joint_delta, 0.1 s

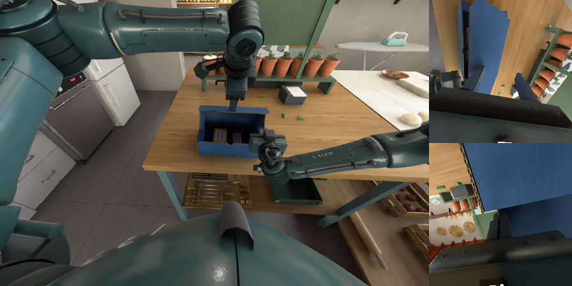R joints 89 33 -125 117 -16 -84 120, 548 -124 120, 99 4 -10, -4 100 -1, 2. L joints 111 13 -95 92 78 -83 -9, 531 -6 254, 55 1 -84, 84 1 55, 66. Torso joints 423. Base. Head 6 46. Camera 109 9 472, 69 7 -72, 10 -99 0

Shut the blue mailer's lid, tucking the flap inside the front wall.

R504501505503514504496498 L475501492504496510506501 B500500500
